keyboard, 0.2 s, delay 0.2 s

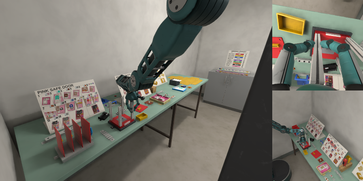R -28 455 804, -1 100 0, -90 -1 -43, 12, tips 0 -16 151, 13 8 151, -10 6 152. Base. Camera 559, 0 35 94, 100 -1 0

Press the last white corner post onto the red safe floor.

> f7 x12
